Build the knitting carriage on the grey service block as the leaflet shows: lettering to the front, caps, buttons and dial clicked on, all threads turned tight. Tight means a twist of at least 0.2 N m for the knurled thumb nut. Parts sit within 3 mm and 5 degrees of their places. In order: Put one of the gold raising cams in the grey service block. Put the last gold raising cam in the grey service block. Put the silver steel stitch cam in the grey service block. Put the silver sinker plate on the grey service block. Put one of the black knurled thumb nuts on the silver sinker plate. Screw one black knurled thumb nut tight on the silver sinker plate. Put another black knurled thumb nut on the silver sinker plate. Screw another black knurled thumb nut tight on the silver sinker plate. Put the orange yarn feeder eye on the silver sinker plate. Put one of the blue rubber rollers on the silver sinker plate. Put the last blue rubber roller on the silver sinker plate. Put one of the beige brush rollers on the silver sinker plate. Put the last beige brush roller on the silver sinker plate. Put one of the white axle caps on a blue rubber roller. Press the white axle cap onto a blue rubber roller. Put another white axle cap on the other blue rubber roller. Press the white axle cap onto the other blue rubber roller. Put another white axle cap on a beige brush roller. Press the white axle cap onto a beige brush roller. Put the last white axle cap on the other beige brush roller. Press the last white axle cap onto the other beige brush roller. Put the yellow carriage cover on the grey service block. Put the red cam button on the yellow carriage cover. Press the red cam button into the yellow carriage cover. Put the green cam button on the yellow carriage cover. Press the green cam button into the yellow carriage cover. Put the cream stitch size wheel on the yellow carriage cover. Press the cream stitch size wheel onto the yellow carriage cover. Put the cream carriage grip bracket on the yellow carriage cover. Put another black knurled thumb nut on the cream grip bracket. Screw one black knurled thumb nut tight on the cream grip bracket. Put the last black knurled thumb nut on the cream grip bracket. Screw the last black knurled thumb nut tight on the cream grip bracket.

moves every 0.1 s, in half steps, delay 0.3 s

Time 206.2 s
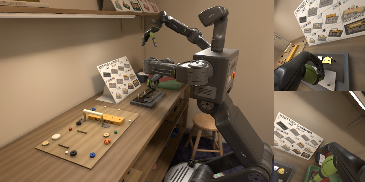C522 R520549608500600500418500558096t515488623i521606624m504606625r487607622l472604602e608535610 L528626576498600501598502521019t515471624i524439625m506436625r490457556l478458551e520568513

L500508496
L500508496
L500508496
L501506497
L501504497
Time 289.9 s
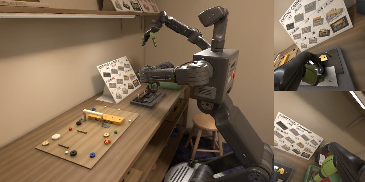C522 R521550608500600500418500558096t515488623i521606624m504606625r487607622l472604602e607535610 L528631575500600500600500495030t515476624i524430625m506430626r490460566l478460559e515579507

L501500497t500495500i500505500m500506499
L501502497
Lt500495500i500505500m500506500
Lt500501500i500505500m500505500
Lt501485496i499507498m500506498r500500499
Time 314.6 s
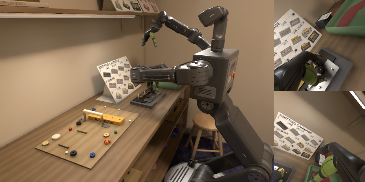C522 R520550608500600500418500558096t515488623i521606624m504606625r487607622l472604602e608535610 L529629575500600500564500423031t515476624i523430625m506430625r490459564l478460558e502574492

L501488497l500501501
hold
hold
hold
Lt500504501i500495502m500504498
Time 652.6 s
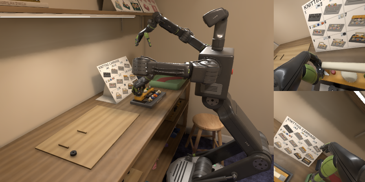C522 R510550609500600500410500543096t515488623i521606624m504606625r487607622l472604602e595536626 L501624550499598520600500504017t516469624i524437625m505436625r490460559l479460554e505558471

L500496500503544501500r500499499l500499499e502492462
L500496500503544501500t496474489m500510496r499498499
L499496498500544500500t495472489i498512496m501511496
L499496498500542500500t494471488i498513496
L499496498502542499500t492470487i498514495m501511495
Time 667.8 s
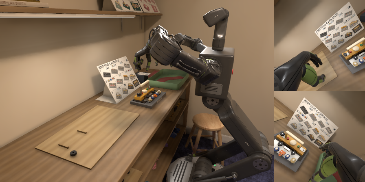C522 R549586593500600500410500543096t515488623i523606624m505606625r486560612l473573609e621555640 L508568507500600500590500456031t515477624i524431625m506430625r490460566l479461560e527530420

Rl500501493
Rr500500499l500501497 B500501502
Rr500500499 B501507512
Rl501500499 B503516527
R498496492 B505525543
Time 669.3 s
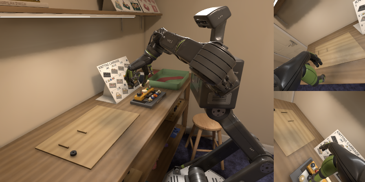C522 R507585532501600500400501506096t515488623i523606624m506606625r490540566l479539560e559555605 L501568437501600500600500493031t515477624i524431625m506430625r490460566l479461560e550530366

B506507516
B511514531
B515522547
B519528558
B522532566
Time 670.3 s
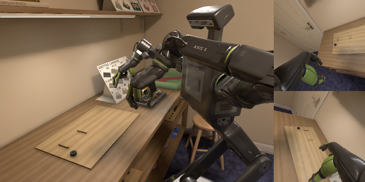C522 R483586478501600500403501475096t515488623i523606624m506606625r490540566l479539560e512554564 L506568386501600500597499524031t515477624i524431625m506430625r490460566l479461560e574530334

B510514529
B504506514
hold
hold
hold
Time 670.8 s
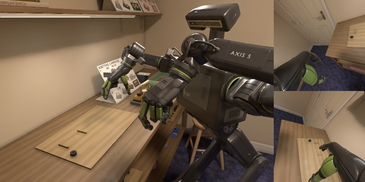C522 R477585446500600501409501459096t515488623i523606624m506606625r490540566l479539560e488554533 L515568359500600501592499540031t515477624i524431625m506430625r490460566l479461560e593530318

hold
hold
hold
hold
hold
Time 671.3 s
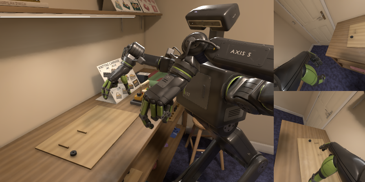C522 R477586448500600500409500459096t515488623i523606624m506606625r490540566l479539560e488555532 L515568360500600500592500540031t515477624i524431625m506430625r490460566l479461560e594530318

R467524477496496497500t500509501i501487501m500490500
R430552452493490495500t500512501i501485501m500488500
R412566441493488495500t500513501i500487500m500488500
R412564441491490496500t500512500i500489500m500488500
R413562443489490497500t500513500i500488500m500488500e482534464
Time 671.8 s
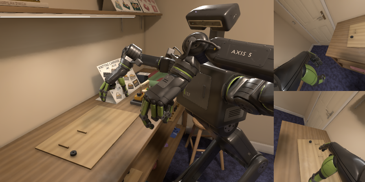C522 R472589444502600498410501457092t515492624i524598626m506601625r490540566l479539560e487556531 L516568360500600500592500540031t515477624i524431625m506430625r490460566l479461560e594530318

R416562444489490497500t500513500i500487500m500488500e482532460
R416560444489488497500t500512500i500488500m500488500e482530455
R415562442489488497500t500510500i500495500m500489500
R413562443489490497500t500502500i500496500m500495500
R420564446491492496500t500502500m500496500
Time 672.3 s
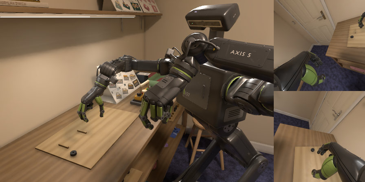C522 R448607428508599491415502448053t515512624i524578625m506582625r490540566l479539560e482566522 L515568360500600500592500540031t515477624i524431625m506430625r490460566l479461560e594530318

R446564464494494497500
R475560484496496500500t501512498i499494499m500494498r500500498l500501498
R494536497t500504500i500498500m500498500r499500500l500500499
Rt501512498i499495499m500495499r500500498l500500498
R500498500t499496501i500503501m500503501r500500501l500500501
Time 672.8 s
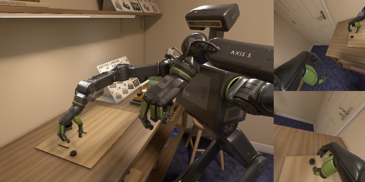C522 R430625415514598485420502441039t515519624i524573625m506573625r490540566l479539560e477575506 L515568360500600500592499540031t515477624i524431625m506430625r490460566l479461560e594530318

R500498500l500500501
hold
hold
Rt500499500
hold
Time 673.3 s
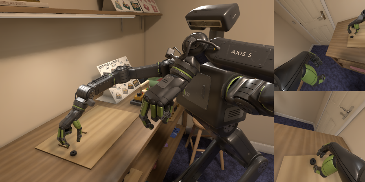C522 R429628414513598485420501440034t515523624i523572626m506572625r490540566l479539559e478578505 L515568360500600500592500540031t515477624i524431625m506430625r490460566l479461560e594530318

hold
R507506492
R514514483
R511512487
R504502495
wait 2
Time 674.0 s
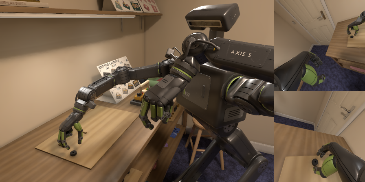C522 R431630412513598485420501440036t515521624i523572626m506573625r490540566l479539560e478579504 L515568360500600500592500540031t515477624i524431625m506430625r490460566l479461560e594530318

hold
R503510501
R503522501500502500500
R503526501
R501522502e501504497
R501518502
R500510500
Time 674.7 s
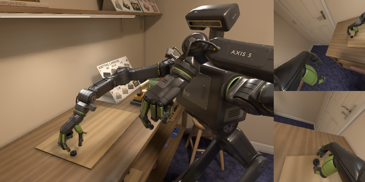C522 R431633412513598485419501441036t515521624i523572626m506573625r490540566l479539560e478580503 L515568360500600500592500540031t515477624i524431625m506430625r490460566l479461560e594530318

R503506501
hold
hold
hold
R501500502
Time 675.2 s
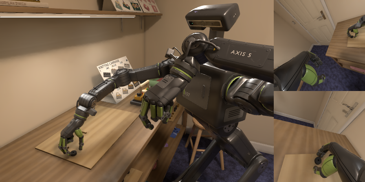C522 R431637412513598484419501441036t515521624i523572626m506573625r490540566l479539560e478581503 L515568360500600500592500540031t515477624i524431625m506430625r490460566l479461560e594529318

R501502502
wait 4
R503500501
hold
R501500502
hold
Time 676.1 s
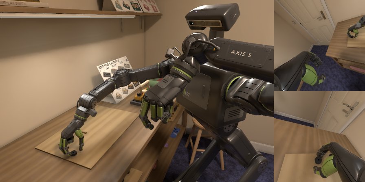C522 R431638412513598484419501441036t515521624i523572626m506573625r490540566l479539560e478582503 L515568360500600500592500540031t515477624i524431625m506430625r490460566l479461560e594529318

hold
R502500499
hold
R501500502
hold
hold
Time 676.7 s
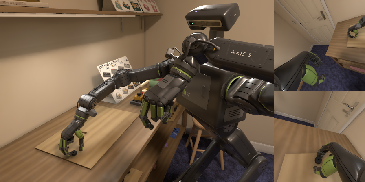C522 R431638412513598484419501441036t515521624i523572626m506573625r490540566l479539560e478582503 L515568360500600500592500540031t515477624i524431625m506430625r490460566l479461560e594529318

hold
R503490501
R503482501
hold
hold
R501498502
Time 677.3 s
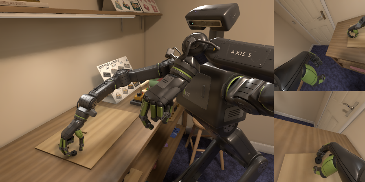C522 R431638412513598484419501441036t515521624i523572626m506573625r490540566l479539560e478582503 L515568360500600500592500540031t515477624i524431625m506430625r490460566l479461560e594529318

hold
Rt500505500i500493500m500495500
hold
Rt500505500i500493499m500495500
Rt500505500i500493499m500495500
Rt500504500i500494500m500495500
Rt500504500m500495500
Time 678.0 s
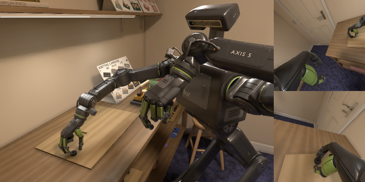C522 R431637412513598484419501441029t515524624i523567626m506570625r490540566l479539560e478581503 L515568360500600500592500540031t515477624i524431625m506430625r490460566l479461560e594529318

Rt500504500i500495500m500495500
Rt500504500i500494500m501495500
Rt500505500i500494500m501495500
Rt500505500i500494500m500495500
Rt500501500i500497500m500499500
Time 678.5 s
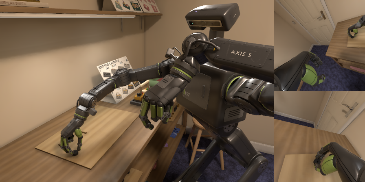C522 R431637412513598484419501441014t515531624i523558626m506562625r490540566l479539560e478581503 L515568360500600500592500540031t515477624i524431625m506430625r490460566l479461560e594529318

Rt500506498i500497498m499497498r500500499l500500499
Rt501511496i499496498m499495497r500500497l501500497
Rt501515495i499496497m499493496
Rr500500497
Rm500491496r500500497l501500497
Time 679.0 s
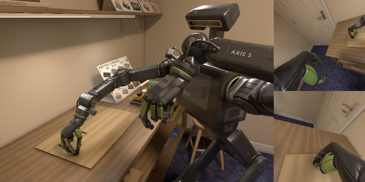C522 R431637412513598484419501441007t515533625i523552625m506560626r490540566l478539560e478581503 L515568360500600500592500540031t515477624i524431625m506430625r490460566l479461560e594529318

hold
Rr500500497
Rr500500497l500500498
R501496502t501512496
R501486502t501506497i501506501m500495497r500501500l501500500
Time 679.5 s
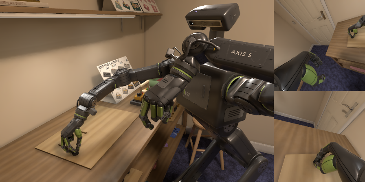C522 R431637412513598484419501441004t515535624i522548623m506562626r490540561l479539555e478581503 L515568360500600500592500540031t515477624i524431625m506430625r490460566l479461560e594529318

R503474501t500494500i501517503m500504499r500500502l500500503
R502466499t500486501i501520503m500510499r499501505
R501468502t499485501i500519502m500511500
R501480502i500511500r500500504l500500502
Rt500496500m500503500r500500502l500500502
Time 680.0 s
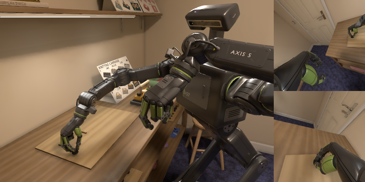C522 R431634412513598485419501441008t516535623i523554624m506562626r491540560l479539554e478580503 L515568360500600500592499540031t515477624i524431625m506430625r490460566l479461560e594529318

Rr500500502
Rr500500502l500500502
hold
R503496501
R502496499500498500500
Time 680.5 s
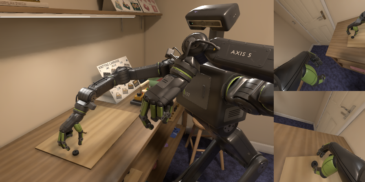C522 R431630412513598484419501441037t515521624i524573625m506573625r490540565l478539558e477579503 L515568360500600500592500540031t515477624i524431625m506430625r490460566l479461560e594529318

hold
R503498501
hold
hold
R508502507
R517508509
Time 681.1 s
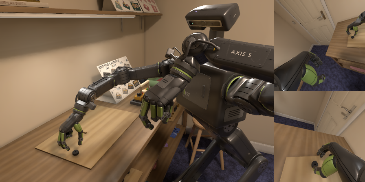C522 R431630411513598485420501440037t515521624i524573625m506573625r490540566l478539559e477579503 L515568360500600500592500540031t515477624i524431625m506430625r490460566l479461560e594529318

R513514507
R505520502
R500520500
R500518500
R503516501
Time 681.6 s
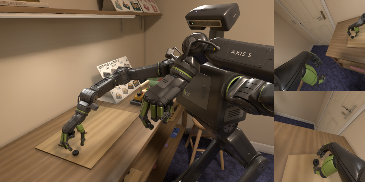C522 R433632412513598485420501440037t515521624i524573625m506573625r490540566l478539559e478580505 L515568360500600500592500540031t515477624i524431625m506430625r490460566l479461560e594529318

R503510501
R501504502
hold
hold
hold
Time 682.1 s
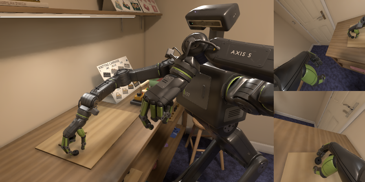C522 R433637412513598485420501440037t515521624i524573625m506573625r490540566l478539559e478582504 L515568360500600500592500540031t515477624i524431625m506430625r490460566l479461560e594529318

hold
R503498501
R503500501
hold
hold
R501498502
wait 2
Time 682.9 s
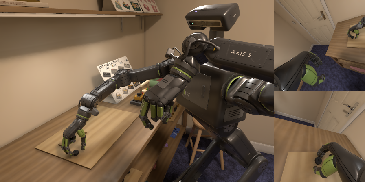C522 R433638412513598485420501440037t515521624i524573625m506573625r490540566l478539559e478582504 L515568360500600500592500540031t515477624i524431625m506430625r490460566l479461560e594529318

R501500502
R501502502
hold
hold
hold
R503500501
R503502501
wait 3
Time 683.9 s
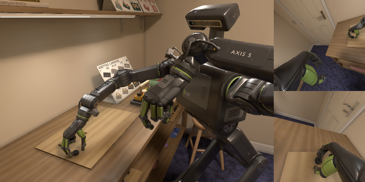C522 R433638412513598485420501440037t515521624i524573625m506573625r490540566l478539559e479583504 L515568360500600500592500540031t515477624i524431625m506430625r490460566l479461560e594529318

R501490502
R501482502e497484502
Re496490497
hold
R503498501
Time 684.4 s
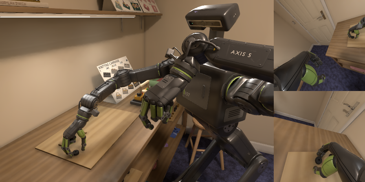C522 R433638412513598485420501440037t515521624i524573625m506573625r490540566l478539559e479583504 L515568360500600500592500540031t515477624i524431625m506430625r490460566l479461560e594529318

hold
Rt500505500i500496500m500495500
hold
Rt500505500i500496500m500495500
Rt500505500i500496500m500495500
Rt500504500i500496500m500495500
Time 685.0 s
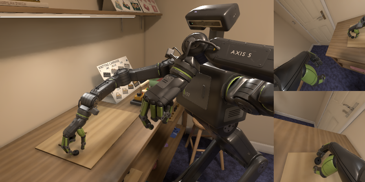C522 R433637412513598485420501440033t515523625i524571625m506571625r490540566l478539559e478581505 L515568360500600500592500540031t515477624i524431625m506430625r490460566l479461560e594530318

Rt500504500i500496500m500495500
Rt500504500i500496500m500495500
Rt500504500i500496500m500495500
Rt500505500i500496500m500495500
Rt500505500i500496500m500494500
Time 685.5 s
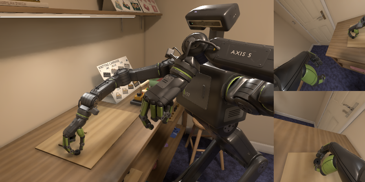C522 R433637412513598485420501440019t515530625i523565625m506563625r490540566l478539559e478581505 L515568360500600500592500540031t515477624i524431625m506430625r490460566l479461560e594530318

Rt499500500i500496500m500499500
Rt500500499i500495500
Ri500495500
Ri500495500
Ri500495500
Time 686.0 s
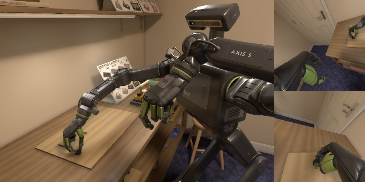C522 R433637412513598485420501440012t515532625i524559625m506559626r490540566l478539559e478581505 L515568360500600500592500540031t515477624i524431625m506430625r490460566l479461560e594530318

Ri500498500m500498499
Rt500506499i499499499m500496498r500500499
Rt500508498i499499499m500495498r500500497l501500498
Rt500509498
Rt501510497i500498499r500500497l501500497
